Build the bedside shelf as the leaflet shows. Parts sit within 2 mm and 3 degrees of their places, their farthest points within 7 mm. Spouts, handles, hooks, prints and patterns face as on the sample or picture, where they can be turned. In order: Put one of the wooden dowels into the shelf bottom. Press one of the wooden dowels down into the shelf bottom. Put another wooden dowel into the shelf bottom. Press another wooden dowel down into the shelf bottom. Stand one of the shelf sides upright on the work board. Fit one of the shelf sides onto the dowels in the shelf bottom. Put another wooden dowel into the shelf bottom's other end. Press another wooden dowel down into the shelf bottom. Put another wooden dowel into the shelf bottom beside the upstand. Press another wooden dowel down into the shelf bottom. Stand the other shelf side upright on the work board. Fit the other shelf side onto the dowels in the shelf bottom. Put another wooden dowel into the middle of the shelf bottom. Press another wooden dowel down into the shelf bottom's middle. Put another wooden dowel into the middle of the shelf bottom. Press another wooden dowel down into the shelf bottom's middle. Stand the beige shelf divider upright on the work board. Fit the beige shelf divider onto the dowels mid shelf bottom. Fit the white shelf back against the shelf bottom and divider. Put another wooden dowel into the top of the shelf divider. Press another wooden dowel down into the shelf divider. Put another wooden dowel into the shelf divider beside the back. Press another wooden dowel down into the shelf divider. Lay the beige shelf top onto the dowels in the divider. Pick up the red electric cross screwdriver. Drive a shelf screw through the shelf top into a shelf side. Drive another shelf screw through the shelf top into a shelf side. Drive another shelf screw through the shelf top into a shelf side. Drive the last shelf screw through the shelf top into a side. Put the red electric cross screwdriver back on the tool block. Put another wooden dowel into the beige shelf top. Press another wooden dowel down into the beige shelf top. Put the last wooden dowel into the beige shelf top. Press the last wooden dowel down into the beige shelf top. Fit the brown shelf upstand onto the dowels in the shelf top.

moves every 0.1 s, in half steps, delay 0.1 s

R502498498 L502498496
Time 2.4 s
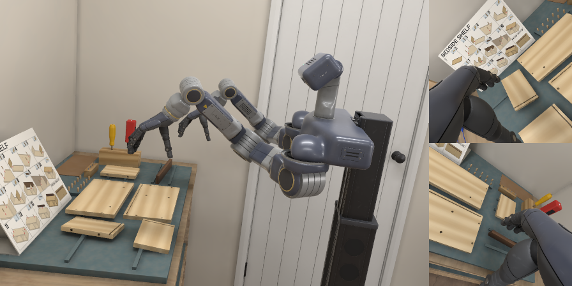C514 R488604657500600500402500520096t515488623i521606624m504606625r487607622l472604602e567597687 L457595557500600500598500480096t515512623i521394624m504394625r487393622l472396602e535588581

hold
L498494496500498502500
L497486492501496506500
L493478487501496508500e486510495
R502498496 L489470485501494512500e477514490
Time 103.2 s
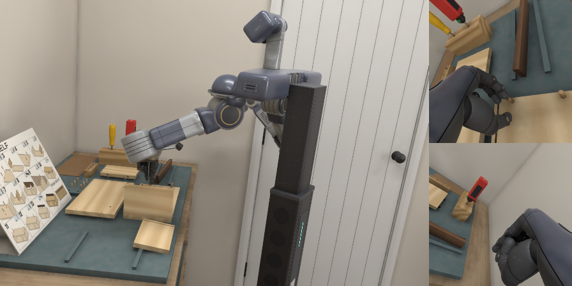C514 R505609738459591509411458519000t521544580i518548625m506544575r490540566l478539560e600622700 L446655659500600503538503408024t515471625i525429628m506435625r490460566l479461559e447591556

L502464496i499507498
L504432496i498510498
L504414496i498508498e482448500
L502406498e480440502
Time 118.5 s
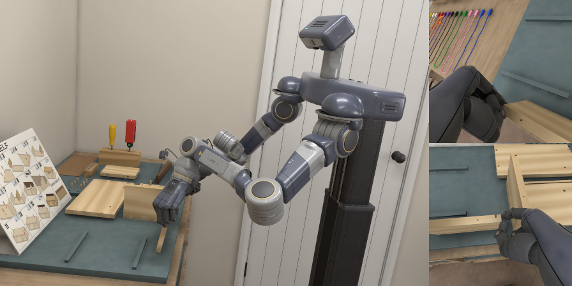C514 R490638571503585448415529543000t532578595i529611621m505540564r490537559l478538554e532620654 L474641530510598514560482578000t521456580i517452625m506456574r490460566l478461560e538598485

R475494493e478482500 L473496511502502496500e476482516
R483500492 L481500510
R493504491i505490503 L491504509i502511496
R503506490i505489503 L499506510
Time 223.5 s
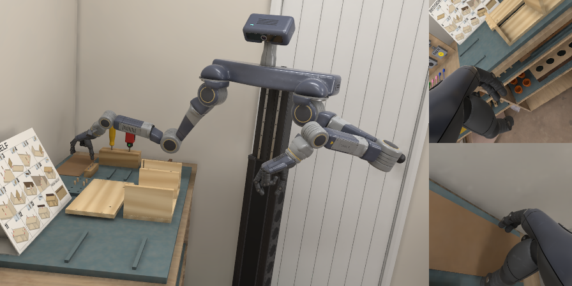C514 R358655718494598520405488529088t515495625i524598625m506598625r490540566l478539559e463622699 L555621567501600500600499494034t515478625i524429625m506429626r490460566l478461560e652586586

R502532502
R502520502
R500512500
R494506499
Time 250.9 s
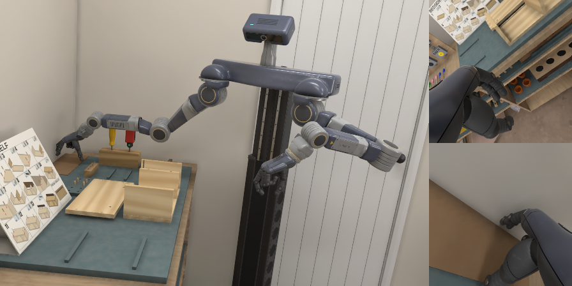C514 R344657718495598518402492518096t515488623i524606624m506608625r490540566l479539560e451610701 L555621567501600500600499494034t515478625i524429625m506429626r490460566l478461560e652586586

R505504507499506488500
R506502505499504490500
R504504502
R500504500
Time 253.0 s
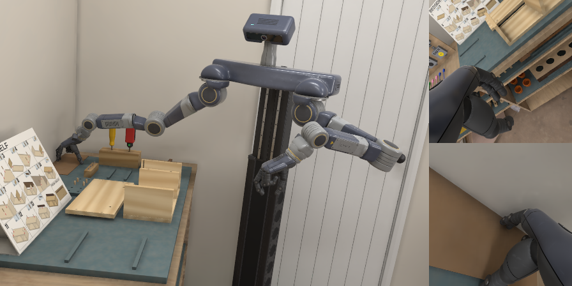C514 R343663719504599517402500521096t515488623i523606624m506607625r490540566l479539560e444604699 L555621567501600500600499494034t515478625i524429625m506429626r490460566l478461560e652586586

Ri500499500
hold
hold
hold
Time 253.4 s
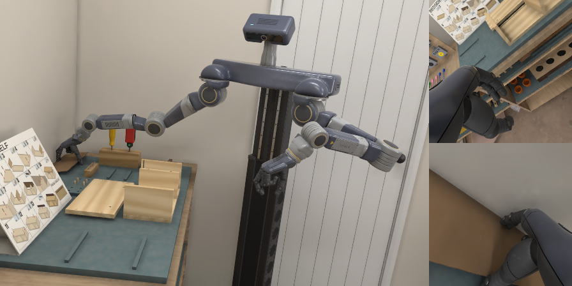C514 R343664719503599517402500521096t515488623i523606624m506607625r490540566l479539560e445604699 L555621567501600500600499494034t515478625i524429625m506429626r490460566l478461560e652586586

hold
R506504501m501498500
R508504501
Ri501499500
R506504501500502496500i501498501
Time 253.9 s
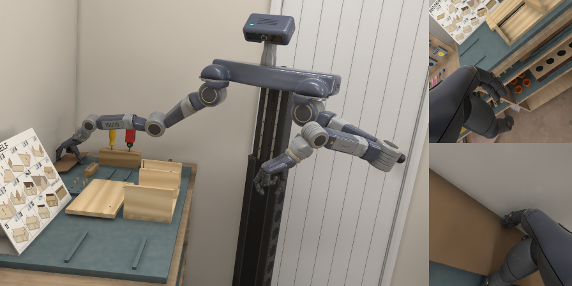C514 R344664719503599517402500521096t515488623i524606624m506608625r490540566l479539560e445605699 L555621567501600500600499494034t515478625i524429625m506429626r490460566l478461560e652586586

R506504501499502494500m501497501
R506504501499500494500m500496501
Ri500496501
R506506501500500496500m500495501
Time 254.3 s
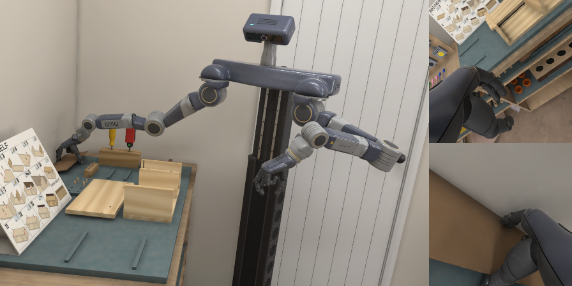C514 R344664719505598517402501522096t515488623i524607624m507608625r490540566l479539560e444603699 L555621567501600500600499494034t515478625i524429625m506429626r490460566l478461560e652586586

Ri500495501
R506506503498500496500i500494501
Ri499493502m500495501
Ri499492502
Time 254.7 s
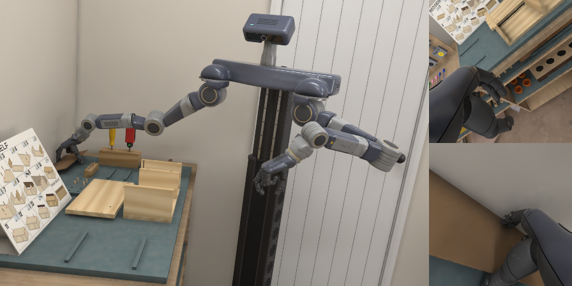C514 R344664719506598517402502522096t515487623i524605624m507607625r490540566l479539560e444603699 L555621567501600500600499494034t515478625i524429625m506429626r490460566l478461560e652586586

Ri499491503
Rt501502501i499490503
R504502502500500498500i500489503
R502498502500502502500i500489503
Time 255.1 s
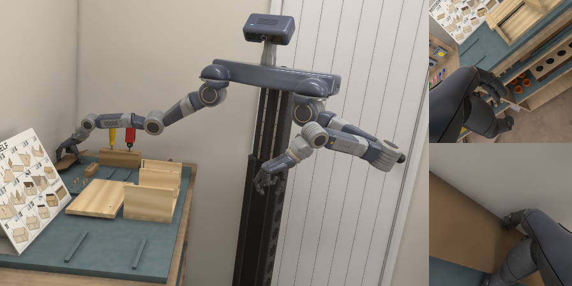C514 R343663719505598517402502521096t515487623i523603625m506605626r490540566l479539560e443602699 L555621567501600500600499494034t515478625i524429625m506429626r490460566l478461560e652586586

R502496504501502508500i500490502m500499500
R502496504503500512500m500502500
R502492502504500519500m500503500
R502488500506500525500i500499500m500503499
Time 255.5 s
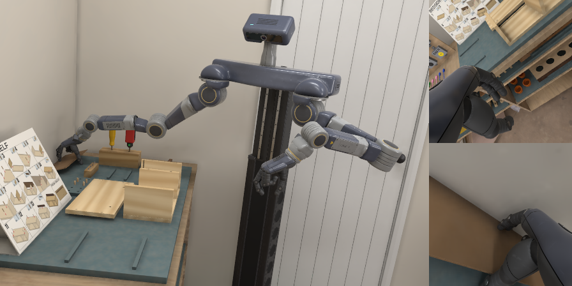C514 R343663719498598518403494522096t516487623i523593627m506604626r490540566l479539560e446606699 L555621567501600500600499494034t515478625i524429625m506429626r490460566l478461560e652586586

R502484502507500529500i500509498
R500484500507498531500t500502501i500512498
R500484500507498533500i500511498
R502484500507498531500i500506498
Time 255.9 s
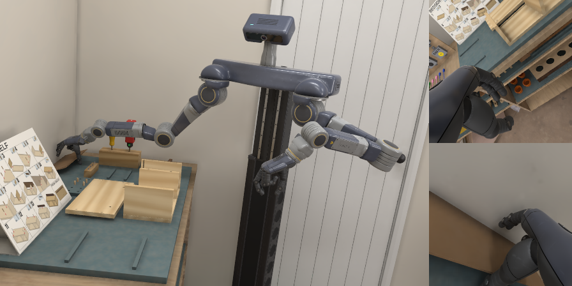C514 R342659719476594523406472520096t515487623i523602625m506606625r490540566l479539560e456616700 L555621567501600500600499494034t515478625i524429625m506429626r490460566l478461560e652586586

R502484500505498527500t500503501
R500486500506498525500
R500490500504498519500
R500492498503498510500t500501500i501504499
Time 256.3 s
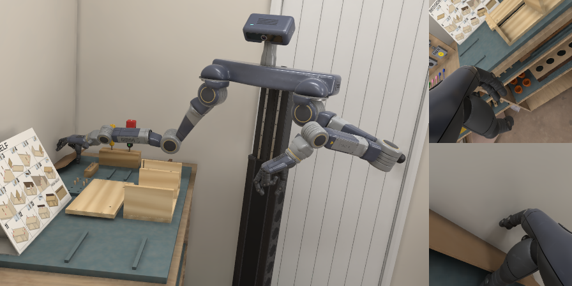C514 R341656719458587526413453517096t515489623i523602626m506606625r490540566l479539560e463622698 L555621567501600500600499494034t515478625i524429625m506429626r490460566l478461560e652586586

R502496500502498504500
hold
Rt500499499
Rt500498500
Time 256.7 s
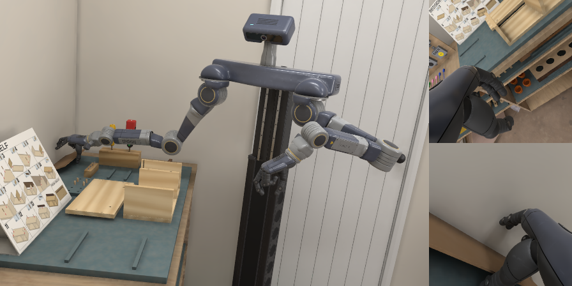C514 R341656719455585526415450516096t515490623i524605625m506606625r490540566l479539560e465623697 L555621567501600500600499494034t515478625i524429625m506429626r490460566l478461560e652586586

R502498502
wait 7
Rt500501500
hold
hold
hold
hold
Rt500499500
hold
hold
hold
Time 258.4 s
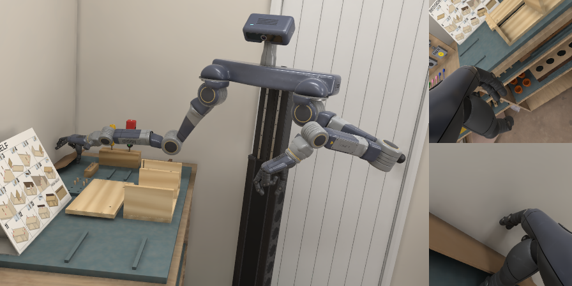C514 R341655719455585526415450516096t515487623i524605625m506606625r490540566l479539560e464623697 L555621567501600500600499494034t515478625i524429625m506429626r490460566l478461560e652586586

hold
Rt500501500
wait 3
R502498500500498502500t500512502i500493501m500493501
R504496498t500518502i500488501m500487501
R504496498500498502500t500514501i500489500m500488500
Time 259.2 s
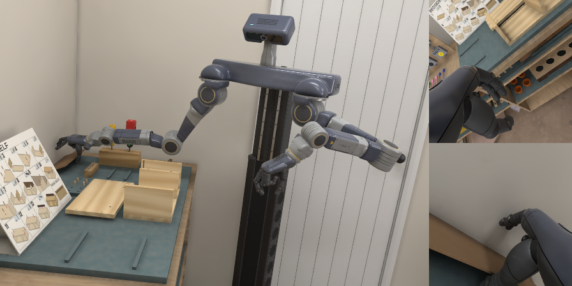C514 R341655719454585526415450515093t515493624i524600626m506603625r490540566l479539560e465623698 L555621567501600500600499494034t515478625i524429625m506429626r490460566l478461560e652586586

R502494498500496502500t500498500m500489500
Ri500493499m500489500
R502494498500496502500i500489500m500488500
Ri500488500m500488500
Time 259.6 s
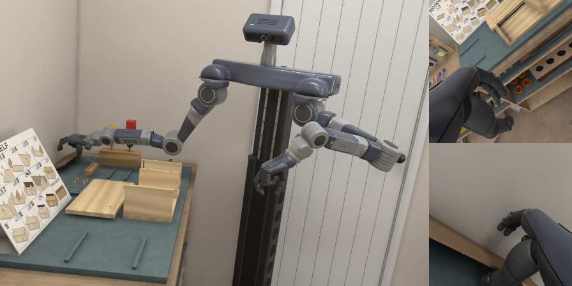C514 R341655718453585525415449513077t515496624i524589625m506587626r490540566l479539560e465623698 L555621567501600500600499494034t515478625i524429625m506429626r490460566l478461560e652586586

R502494498500496500500i500488500m500489500
R500494498500496500500t500506501i500501500m500499500
R498492500500496502500t500513501i500499500m500498499r500500498l500500498
R498494500t500507500i500497500m500498500r499500500l499500500
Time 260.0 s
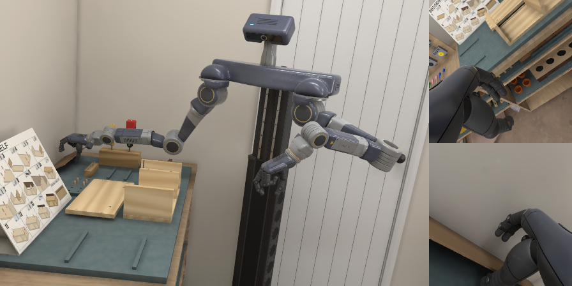C514 R341654718452584524415448510066t515498625i524579626m506578626r490540566l479539560e466623700 L555621567501600500600499494034t515478625i524429625m506429626r490460566l478461560e652586586

R500494500500498502500r499500500l500500501
R500494498500496502500i500498500m500498500r500500501l500500501
R498494498t500508500i500495499m500494499r500501498l501500498
R498492500500496502500t500503500i500499500m500499500r501500500l501500500
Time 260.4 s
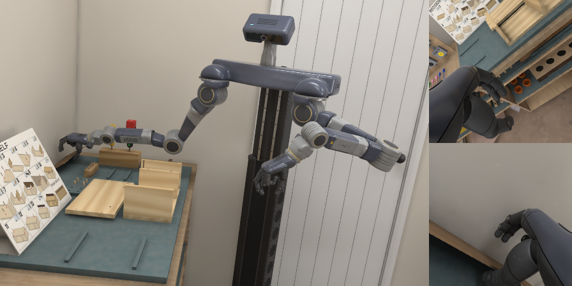C514 R340653717450584523415447508056t515503625i524575626m506575625r490540566l478539560e466623701 L555621567501600500600499494034t515478625i524429625m506429626r490460566l478461560e652586586

R498492500t500510500m500501500
R498492500500496500500t500511499r500500501l500500501
R498492498500496500500t500501500m500501500
R500494500500496502500t500506499i500496499m500496499r500500499l500500499
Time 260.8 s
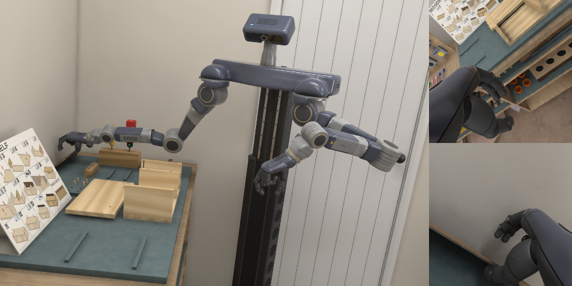C514 R339651717449583521415447506044t515515624i524574626m506574625r490540566l479539560e466622703 L555621567501600500600499494034t515478625i524429625m506429626r490460566l478461560e652586586

R500494500t500510499i499490499m500489498r500500497l500500497
R500494500500496502500t501516498i499489498m500488497l501500497
R500492498t501511499i499493499m500492499r500500497
R500494500500496502500t499497501i501509501m500509502r500500502l500500502
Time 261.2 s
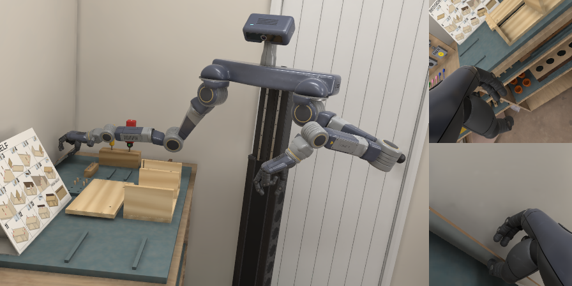C514 R339650716448583520416446504024t516524623i523564624m506564623r490540563l479539557e466621704 L555621567501600500600499494034t515478625i524429625m506429626r490460566l478461560e652586586

R498494500t499492502r500500502l500500502
Rt499491501i501509501
R500498500t499495500r500500502l500500501
hold
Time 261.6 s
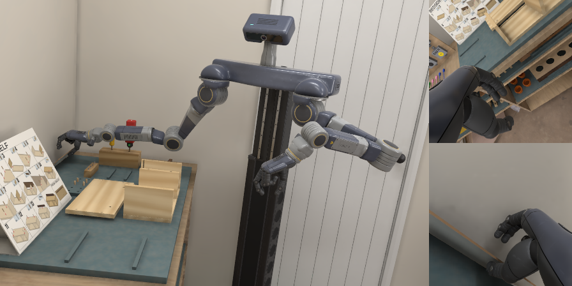C514 R338650716447582519416445503041t515517625i524574625m506574625r490540565l479539559e465620706 L555621567501600500600499494034t515478625i524429625m506429626r490460566l478461560e652586586

hold
Rt500506500i500496500m500495500
Ri500495500
R504498500t501506500i500495500m500495500
Rt500506500i500495500m500495500
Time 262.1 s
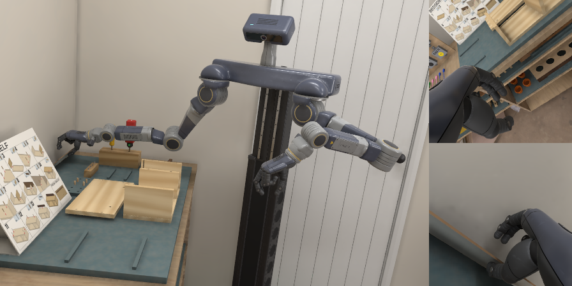C514 R338650716447582519416445503036t515519625i524571625m506570625r490540566l479539559e465620706 L555621567501600500600499494034t515478625i524429625m506429626r490460566l478461560e652586586

Rt500505500i500495500m500495500
Rt500505500i500495500m500495500
Rt500506500i500495500m500495500
Rt500506500i500495500m500495500
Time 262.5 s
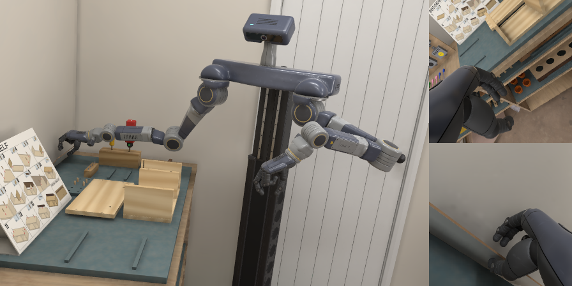C514 R338650716447582519416445503025t515525625i524565625m506565625r490540566l479539559e465621706 L555621567501600500600499494034t515478625i524429625m506429626r490460566l478461560e652586586

Rt500506500i500495500m500494500
Rt500506500i500495500m500494500
Rt500506500i500495500m500494500
Rt500506500i500495500m500494500
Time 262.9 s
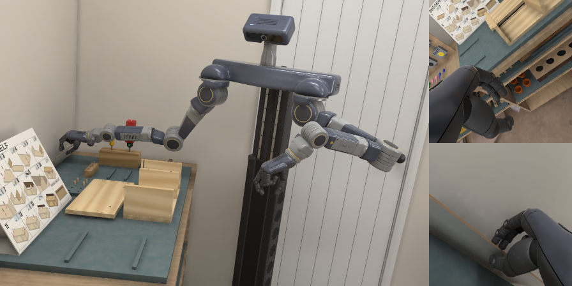C514 R338650716447582519416445503012t515531625i524559625m506558626r490540566l479539559e465621706 L555621567501600500600499494034t515478625i524429625m506429626r490460566l478461560e652586586

Rt500507500i500494500m500494500
Rt500507500i500494500
Rt500503499i500498500m500499499
Rt501508497i499498498m499496497r500500499l500500499
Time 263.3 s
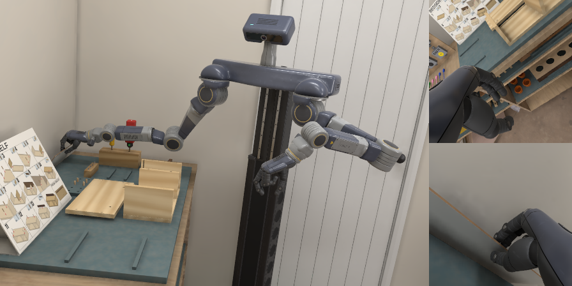C514 R338650716447582519416445503001t515537625i524553626m507552626r490540566l479539559e465621706 L555621567501600500600499494034t515478625i524429625m506429626r490460566l478461560e652586586

R504500502t502514494i498495497m499493496r500500497l501500497
Rt502518492i498493496m499491495
Rt502517493i498493497r500500497
R504498500m499491495r500500497l501500498
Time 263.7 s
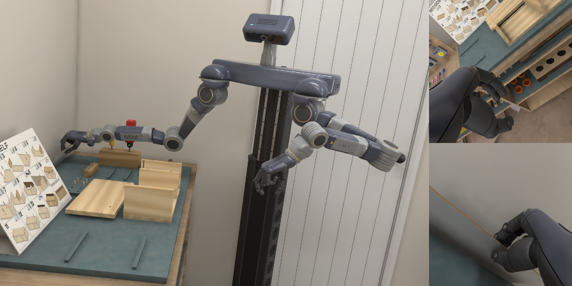C514 R339650716447583519416445503000t515539624i524552625m506552625r490540564l479539557e466621706 L555621567501600500600499494034t515478625i524429625m506429626r490460566l478461560e652586586

R506498501r500500497l501500498
Rr500500497l500500498
R504498502r500500497l500500498
R504498502
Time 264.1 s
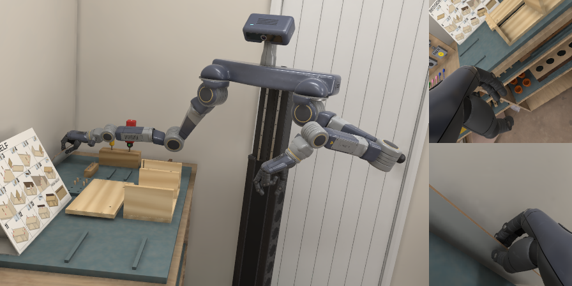C514 R339650716447582519416445503000t515539624i523552625m506552625r491540561l479539555e466621706 L555621567501600500600499494034t515478625i524429625m506429626r490460566l478461560e652586586

Rr500501497l500501498
hold
hold
Rr499501499l500501499
hold
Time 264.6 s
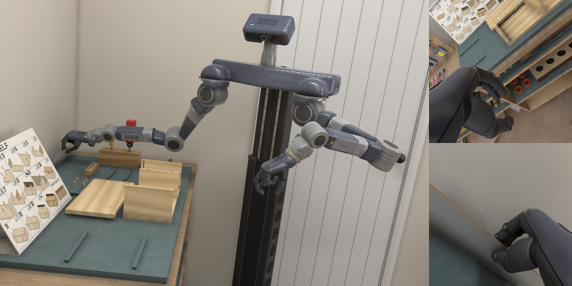C514 R339650716447582519416445503000t515539624i523552625m506552625r490541557l478541552e466621706 L555621567501600500600499494034t515478625i524429625m506429626r490460566l478461560e652586586

hold
R504498500t501516495r500502499l500501499
R504496500
R506492501
R510486501e509498513
R514480501e513500515
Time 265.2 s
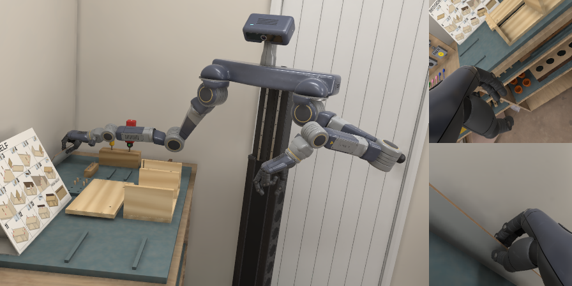C514 R340649716447583519416445503000t514539624i523552625m505552625r490543556l478542551e467621706 L555621567501600500600499494034t515478625i524429625m506429626r490460566l478461560e652586586

R516476502e513504509
R516474500e514504505
R516470500e512502505
R516466500e512504505
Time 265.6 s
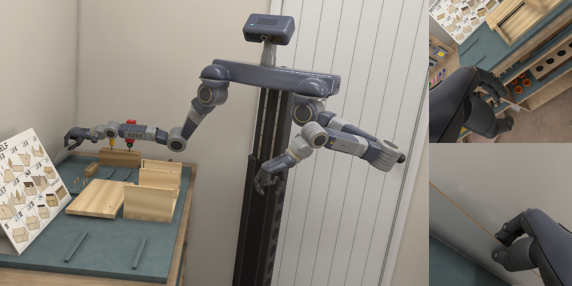C514 R343645716447582519416445503000t514539624i523552625m506552625r490543556l478542551e470622708 L555621567501600500600499494034t515478625i524429625m506429626r490460566l478461560e652586586

R516464500e508506499
R514464499e505506492
R510472499e503506490
R508482501e501504492
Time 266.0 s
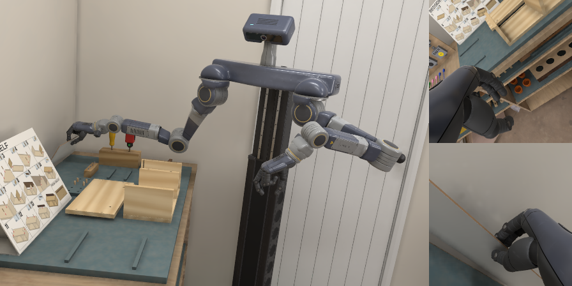C514 R345638716447582519416445503000t514539624i523552625m505552625r490543556l478542551e472623708 L555621567501600500600499494034t515478625i524429625m506429626r490460566l478461560e652586586

Re500502496
hold
R502498502
hold
